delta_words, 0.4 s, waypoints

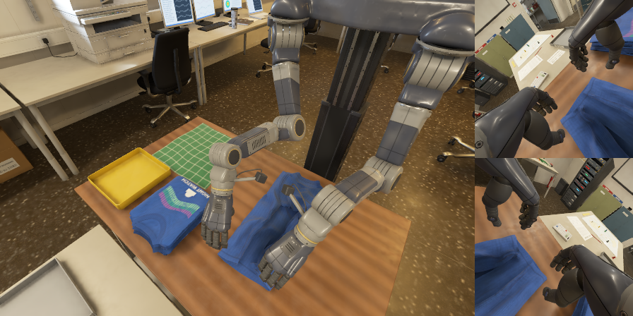R -29 621 344, 4 100 0, -21 0 -98, 42, tips 15 19 124, 21 76 125, 4 76 125, -13 76 122, -28 77 109. L 103 620 256, -2 100 4, 82 -1 57, 42, tips 15 -19 124, 21 -75 125, 4 -76 125, -13 -76 122, -27 -78 109. Base. Camera 1514, 1 68 73, 100 -1 0

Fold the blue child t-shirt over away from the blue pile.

R left 2 down 53 near 26 tipnear 1 cw 7 tipright 6 open 1t500501500i500500500m500500500r500500500l500500500 L left 20 down 53 near 14 tipaway 5 ccw 8 tipleft 4 open 1t500500500i500500500m500500500r500500500l500500500 B500500500
